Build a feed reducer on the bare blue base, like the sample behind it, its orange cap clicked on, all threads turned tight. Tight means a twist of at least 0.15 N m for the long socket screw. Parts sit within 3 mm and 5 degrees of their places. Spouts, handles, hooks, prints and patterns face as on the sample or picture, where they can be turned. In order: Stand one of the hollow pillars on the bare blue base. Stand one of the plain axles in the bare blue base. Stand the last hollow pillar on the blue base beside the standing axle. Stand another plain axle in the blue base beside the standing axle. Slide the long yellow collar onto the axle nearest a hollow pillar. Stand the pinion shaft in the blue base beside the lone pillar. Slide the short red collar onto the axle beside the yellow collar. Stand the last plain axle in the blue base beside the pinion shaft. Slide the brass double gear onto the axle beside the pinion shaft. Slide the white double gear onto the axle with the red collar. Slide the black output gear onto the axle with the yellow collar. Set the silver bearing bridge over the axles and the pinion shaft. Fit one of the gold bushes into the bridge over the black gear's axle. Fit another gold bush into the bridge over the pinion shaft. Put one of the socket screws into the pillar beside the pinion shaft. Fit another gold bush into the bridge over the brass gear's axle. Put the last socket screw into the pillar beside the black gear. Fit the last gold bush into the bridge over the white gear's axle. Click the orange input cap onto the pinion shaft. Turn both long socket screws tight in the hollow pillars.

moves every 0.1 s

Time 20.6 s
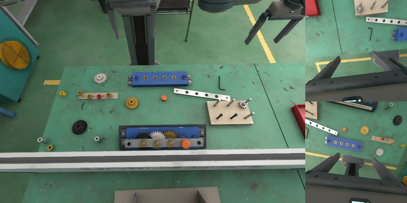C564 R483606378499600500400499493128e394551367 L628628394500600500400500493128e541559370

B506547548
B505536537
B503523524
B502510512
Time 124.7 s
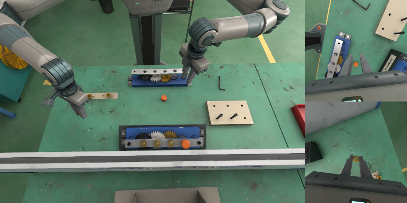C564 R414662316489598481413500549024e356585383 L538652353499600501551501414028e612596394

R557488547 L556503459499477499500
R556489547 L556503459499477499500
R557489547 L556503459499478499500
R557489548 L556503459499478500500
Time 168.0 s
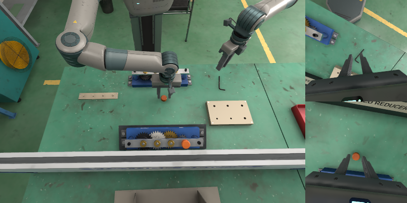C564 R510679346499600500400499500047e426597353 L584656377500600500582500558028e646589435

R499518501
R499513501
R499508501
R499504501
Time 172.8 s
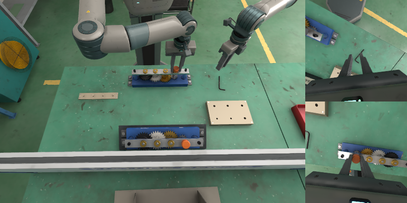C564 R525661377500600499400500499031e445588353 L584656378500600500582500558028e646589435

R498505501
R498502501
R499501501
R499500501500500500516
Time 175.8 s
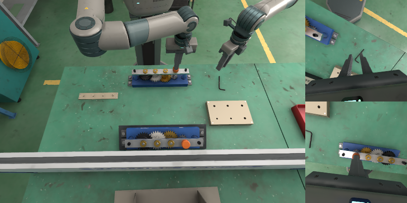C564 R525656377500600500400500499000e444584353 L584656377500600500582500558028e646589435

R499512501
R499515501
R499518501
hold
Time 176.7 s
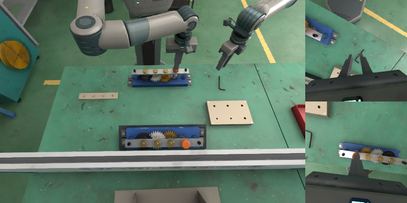C564 R525656378499600500400499499000e445584353 L584657378500600500582500558028e646589435

R499490501
R499489501
hold
hold
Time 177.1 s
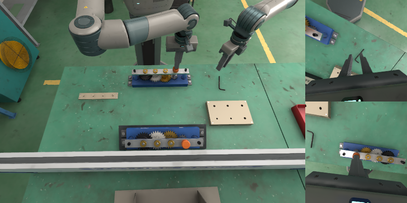C564 R525654377500600500400500499000e444583353 L584656377500600500582500558028e646589435

hold
hold
hold
R494491501500498500500 L491498501
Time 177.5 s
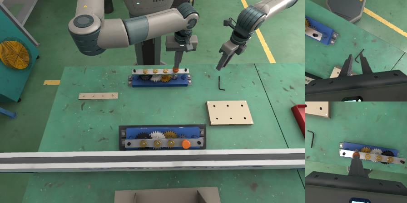C564 R525654377500600500400500499000e444583353 L584656377500600500582500558028e646589435

R487483501500496500528 L482497502
R471479501500492500500 L469495502e489497478
R455482501500489500500 L460494502
R442489501500487500500 L453493501
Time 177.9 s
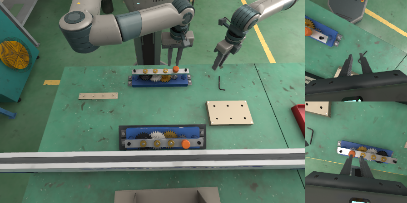C564 R518648377500600500400500492028e437580353 L577655377500600500582500558028e643588429

R434495501500486500500 L448493502
R432501502501486500500 L447493502
R431505502501486500500 L447493502499500501500
R431508502501486501500e431505514 L447493502e467497461
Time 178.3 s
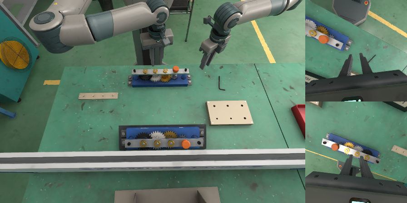C564 R497648377501600500403501476028e415580354 L560653377500600500582500558028e635588416

R432509502500486501500 L447494502
R439509502500487501500 L452496502
R448510502500489500500 L458499502
R463511502500492500500 L471504502
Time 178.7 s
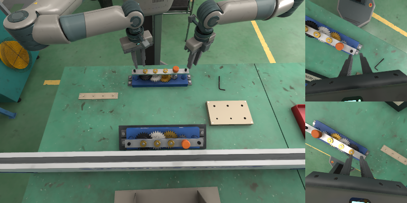C564 R476651377501600500408501462028e393582359 L544652377500600499582501558028e624587404

R476512502500495501500 L482507502
R489509502500497501500
L498503501
L500501501
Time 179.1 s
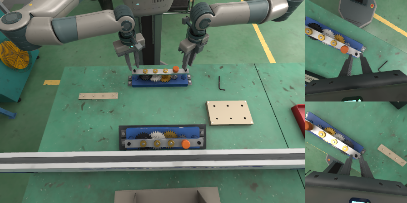C564 R470654377500600500410500457028e387585362 L539654377500600499582501558028e621588401

hold
hold
hold
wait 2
R501499501 L502500501
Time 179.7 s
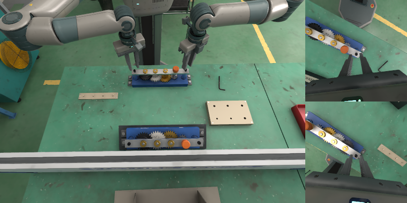C564 R470654377500600500410500457028e387585362 L539654377500600499582501558028e621589401

hold
R501499501
hold
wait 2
R499505501 L499504501
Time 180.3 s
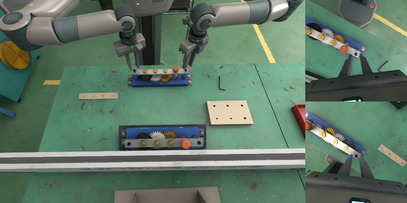C564 R470654377500600500410500457028e387585362 L540654377500600499582501558028e621589401

R498510502 L498510501
R498514502 L498514501
R499514501 L499515501
R499512501 L500513501
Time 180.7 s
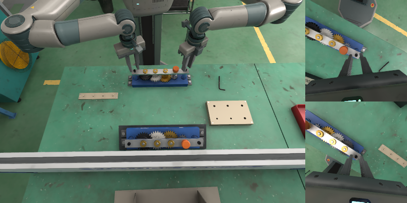C564 R470658377500600500410500457028e387588362 L539658377500600499582501558028e621591401

R500510501 L500511501
R500507501 L500507501
R500505501 L500504501
R500502501
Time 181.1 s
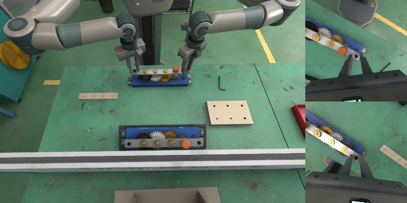C564 R470661377500600500410500457028e387590362 L539661377500600499582501558028e621593401

hold
hold
R500499501500500500472 L500499501500500500472
hold
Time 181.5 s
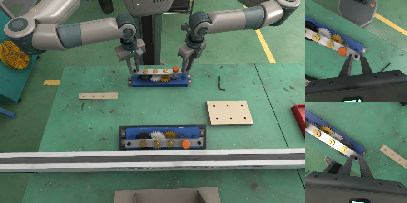C564 R470662377500600500410500457013e387590362 L539661377500600499582501558028e621594401

hold
hold
hold
hold
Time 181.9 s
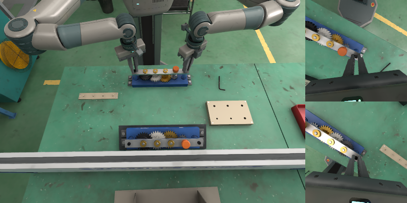C564 R470662377500600501410500457012e387590362 L539661377500600499582501558012e621594401

hold
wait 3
R500499501500521500500e501498500 L499499501500522500500
R500499501500542500500 L499500501500545500500
R500499501500560500500 L500500501500563500500e498495499
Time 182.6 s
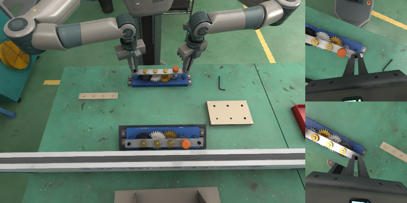C564 R470662377500600501403500474012e387590362 L539661377500600500591501541012e621593401

R500499501500565500500 L500500501500569499500
R500499501500567500500 L500500501500571499500
R500499501500567500500 L500500501500572499500
R500499501500567500500e501505500 L500500501500572500500e499495500
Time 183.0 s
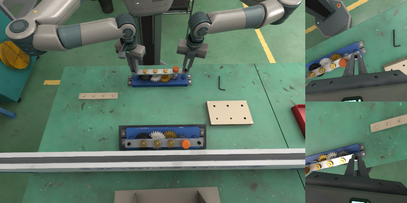C564 R470662377500600500412500547012e387592362 L539661377500600500593500464012e621592401

R500499501500567501500 L500500501500572500500
R500499501500567501500 L500500501500572500500
R500499501500568500500 L500500501499572500500
R500499501500568500500e500503500 L500500501499571500500e499495500
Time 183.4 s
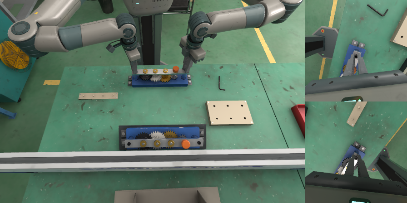C564 R470662377500600500468500595012e387594362 L539662377500600500538500407012e621590400

R500499501500568500500 L501499501499571500500
R500499501500567500500 L501499501500571499500
R500499501500567500500 L501499501500572499500
R500499501500567500500 L501499501500572499500e500496499
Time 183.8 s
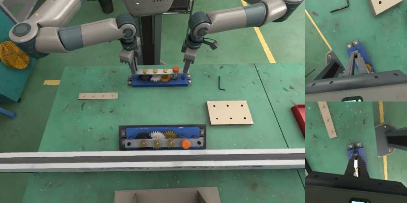C564 R470662377500600500543500590012e387595362 L539662378500600500459500409012e621589400

R500499501500567500500 L500500501500572500500
R500499501500567500500e500505501 L500500501500572500500
R500499502500567500500 L500500501500572500500
R500499502500568500500e501503500 L500499501499572500500
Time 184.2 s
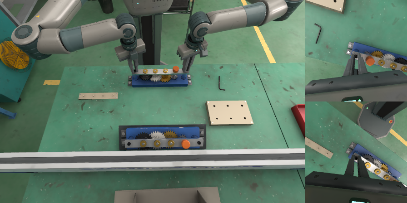C564 R470662377500600500593500536012e387597362 L539662378500600500405500468012e620587400

R501499502500568500500 L500499501499571500500e498497499
R501499502500567500500 L500499501500571500500
R501499502500567500500 L500499501500571500500
R501499502500567500500 L500499501500572500500e499495499
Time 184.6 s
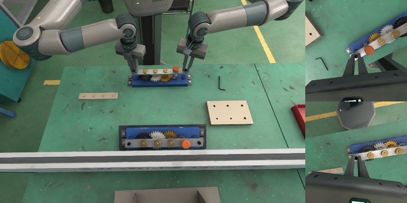C564 R470662377500600500592500461012e387598362 L539662378500600500411500546012e620586400

R501499501500564500500 L500499501500568500500
R501499501500546500500 L500499501500549500500
L500499501500527500500
R501499501500509500500
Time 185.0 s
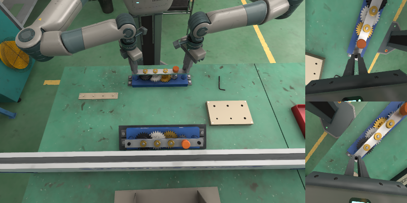C564 R470662377500600500556500417012e387600363 L539662378500600500454500589012e620585400

L500499501500503500500
hold
hold
hold
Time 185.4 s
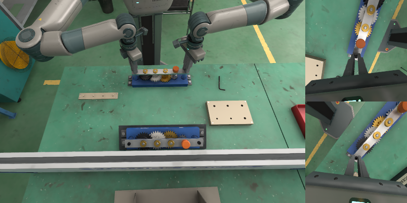C564 R470662377500600500554500416012e387600363 L539662378500600500456500590012e620585400

R501499501500500500511 L500499501500500500511
hold
hold
hold
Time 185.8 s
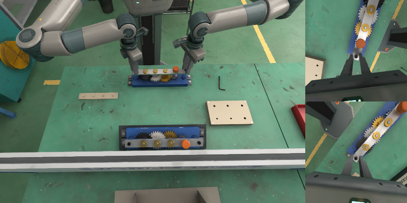C564 R470662377500600500553500415023e387600363 L539662378500600500456500590023e620585400

R500499502500487500500 L499500501500488500500
R500499502500466500500e499496499 L499499501500466500500
R500499501500446500500 L499499501500446500500
R500499501500434500500 L500499501499434500500e500502500
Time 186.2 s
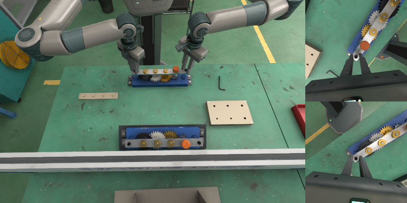C564 R470662377500600500576500435023e387599363 L539662378500600500432500574023e620586400

R500499501500430500500e499494499 L500499501499430500500
R500499501500429500500 L500499501500429500500
R500499501500429500500 L500499501500429500500
R500500501500428500500e499492499 L500500502500429500500
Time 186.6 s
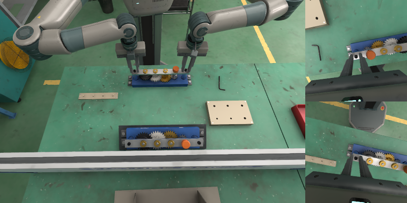C564 R470662377500600500598500518023e388597362 L539662378500600500400500493023e620586400

R500499501500428500500 L500500502500429500500
R500499501500428500500 L500499501500428500500e500502500
R500499501501429500500 L500499501500428500500
R499499501501429500500 L500499501499428500500
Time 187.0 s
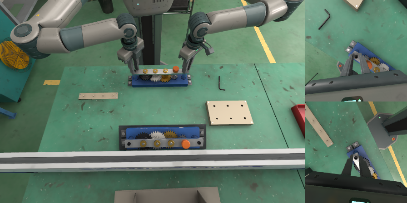C564 R470662377500600500554500584023e388595362 L539662378500600500436501423023e620588400

R499499501500429500500e500494500 L500499501499429500500
R500499501500429499500 L500499501500429500500
R500499501500428499500 L500499501500429500500
R500499501500428500500 L500500501500428500500e500503500
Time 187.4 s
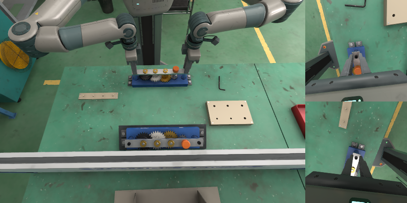C564 R470662377500600500476500597023e387593362 L539662378500600500512500401023e620589400

R500499501500428500500 L499499501500428500500
R500499501500429500500e501495500 L499499501499429500500
R500500501500429500500 L499499501499429500500
R500500501500429500500 L500499501499429500500
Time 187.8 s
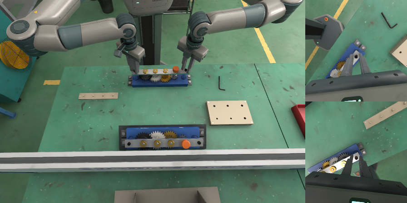C564 R470662377500600500413500550023e387592362 L539662378500600500580500440023e620590400

R500500501500428500500e501493499 L500500501500428500500
R500499501500428500500 L500500501500428500500
R500499501500428500500 L500499501500429500500e500506500
R500498501500429500500 L500498501500429500500
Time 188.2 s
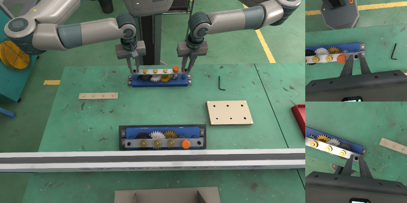C564 R470662377500600500404500471023e387590362 L539662377500600500599500517023e620593401

R500499501500429500500 L500499502500429500500
R500499501500429500500e501495499 L500500502500428500500e499503500
R500500501500429500500 L500500501500428500500
R500499501500428500500 L500499501500429500500
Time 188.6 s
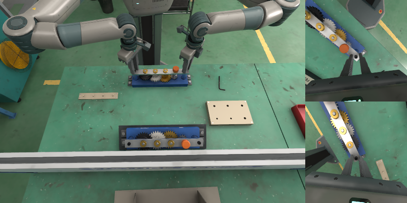C564 R470662377500600500455500411023e387588362 L539662378500600500555500583023e621594401

R500499501500440500500 L500499501500441500500
R500499501500462500500 L500499501500462500500
hold
hold
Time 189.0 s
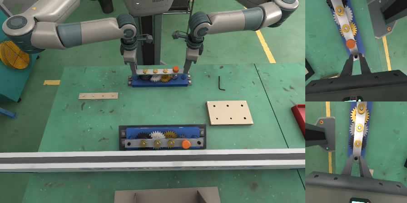C564 R470662377500600501496501400023e388588361 L539662378500600500516500599023e621595401

R499499501499499500477 L500499501500499499477
hold
hold
hold
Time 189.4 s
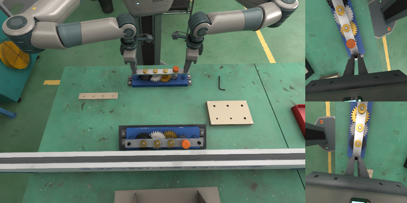C564 R470662377500600500497500400011e388588361 L539662378500600500515500599012e620595401

R500499501500512500500e499499500 L500499502500513500500
R500499501500534500500 L500499502500534500500
R500499501500554500500 L500499502500554500500
R500499501500566500500e501503500 L500499502500566500500
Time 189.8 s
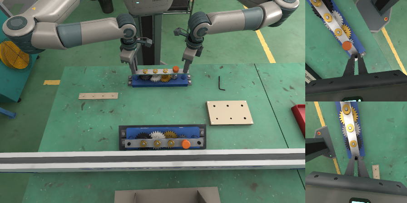C564 R470662377500600500459500409011e388588362 L539662377500600500551500586012e620594401

R500499502500570500500 L500499502500571500500e500494499
R500499502500571500500 L500499502500572500500
R500499502500572500500 L500499502500572500500
R500499502500572500500 L500499502500572500500
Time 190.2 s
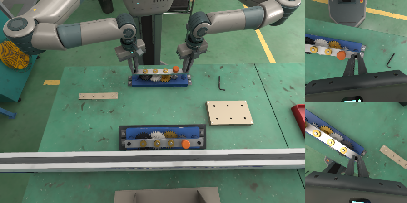C564 R470662377500600500406500466011e387589362 L539662377500600500597500523012e621592401

R500499502500572500500 L500499502500572500500e498496499
R500499502500571500500 L500499502501572500500
R501499502500571500500 L500499502501572500500
R501499502500571500500e501505500 L500499502500572500500e498496499
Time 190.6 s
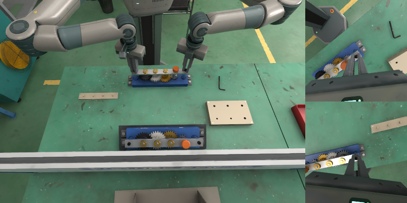C564 R470662377500600500411500545011e387592362 L539662377500600500583500445012e620591400

R501499502500572500500 L500499502500572500500
R501499502500572500500 L500499502500572500500
R501499502500572500500e501505500 L500499502500571500500e498495499
R502499502500571500500 L501499502500571500500
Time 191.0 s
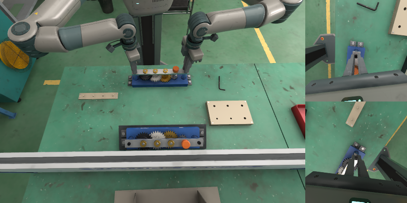C564 R470662377500600500471500596011e387593362 L539662378500600500517500401012e620590400

R502499502500571500500 L501499502500571500500
R502499501500572500500 L501499501500572500500
R502499501500572500500e500506501 L501499501500572500500e499495497
R502499501499572500500 L501499501500572500500
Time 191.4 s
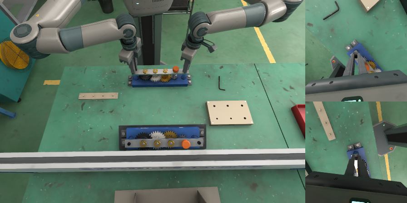C564 R470662377499600501550500587011e387595362 L539662378500600500440500420012e621589401

R502499501499571500500 L501499501500572500500
R502499501499571500500e500506500 L500499501500571500500
R501499500499572500500 L500499501500571499500
R501499500499572500500 L500499501500571500500e497496498
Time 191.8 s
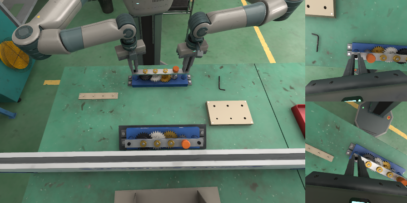C564 R470662377500600501597500523011e387597362 L539662378500600500401500488012e621587400

R501499500499572500500 L500499501500572500500
R501499500499571500500e501504500 L500499501500572500500
R501499500499572500500 L500499501500572500500
R501499500499572500500 L500499501500572500500e499495498
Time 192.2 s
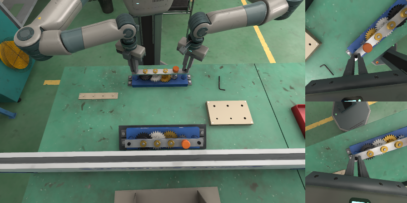C564 R470662377500600500584500445011e387599363 L539662378500600500423500564012e620586400

R500499500500560500500 L500499501500559500500
R500499500500538500500 L500499501500538500500
hold
hold
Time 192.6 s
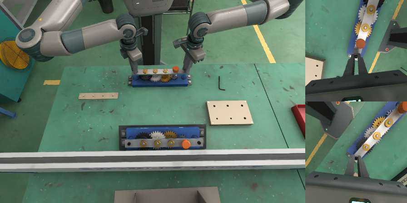C564 R470662377500600500553500415011e387600363 L539662378500600500457500590012e620585400

hold
hold
R500499501500499500511 L500499501500500500511
hold
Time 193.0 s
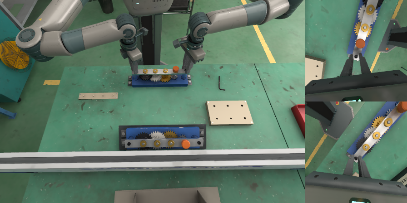C564 R470662377500600500553500415016e387600363 L539662378500600500458500591023e620585400

hold
hold
R500499501499496500500 L500499501500496500500
R500499501499478500500 L500499501500477500500
R500499501500456500500 L500499501500456500500
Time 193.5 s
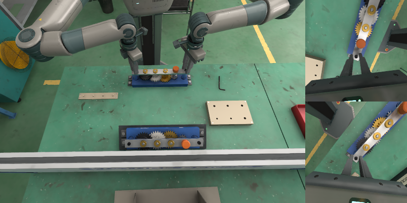C564 R470662377500600500558500419022e387600363 L539662378500600500452500588023e620585400

R500500501500439500500e500492499 L500500501500439500500e499503499
R500500501500431500500 L499500501500431500500
R500499501500429500500 L499499501500429500500
R499499501500428500500 L499499502500428500500
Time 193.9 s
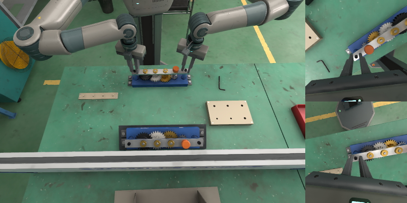C564 R470662377500600500595500468022e387598362 L539662377500600500410500543023e620586400

R499499501500428500500 L500499501500429499500e499504499
R500499501500429500500 L500499501500429499500
R500499501500429500500e500493499 L500499501500429500500
R500499501500429500500 L500499501499428500500
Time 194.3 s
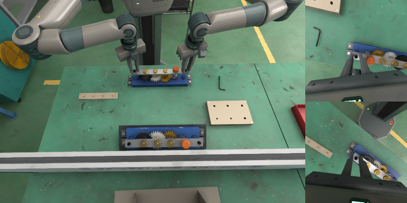C564 R470662377500600500583500555022e387596362 L539662378500600501410501455023e620588400

R500499501500428500500 L500499501499428500500e502502501
R500499502500428500500 L500499501500428500500
R500499501500428500500 L500499501500428500500
R500499501500428500500e500495500 L500499501500428500500
